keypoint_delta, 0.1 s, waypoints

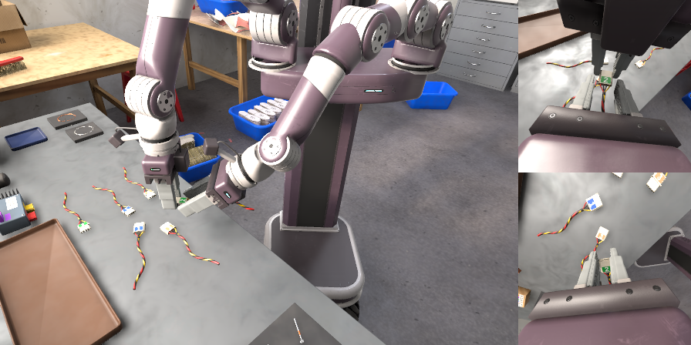R -180 452 524, 0 100 0, 3 0 100, 23. L -143 459 522, -82 57 2, 4 1 100, 38. Camera 542, 0 59 81, 100 -1 0

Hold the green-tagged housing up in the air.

R500501500500500524499499479 L500502499500500503498500503
